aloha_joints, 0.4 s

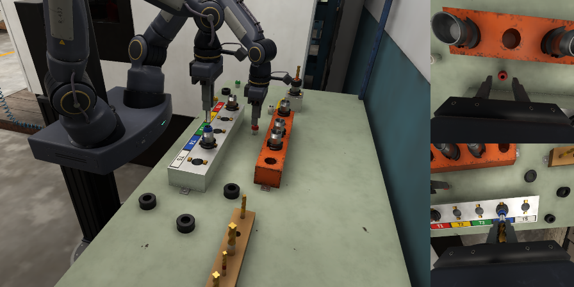R joints -48 24 -27 103 -9 64 26, 403 -87 1041, -1 0 -100, 1 -100 0, 13. L joints -17 43 -8 92 -19 51 25, 501 125 914, 0 0 -100, 1 -100 0, 44. Torso joints 527. Base. Camera 648 -771 1369, -26 81 -53, 95 32 1
[-0.304, 0.745, -0.136, 1.614, -0.330, 0.888, 0.432, 0.40, -0.830, 0.416, -0.468, 1.797, -0.156, 1.112, 0.458, 0.12, 0.527, 0.000, 0.000, 0.000]

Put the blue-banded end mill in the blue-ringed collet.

[-0.306, 0.746, -0.136, 1.614, -0.330, 0.887, 0.435, 0.40, -0.825, 0.424, -0.464, 1.806, -0.152, 1.094, 0.458, 0.00, 0.528, 0.000, 0.000, 0.000]
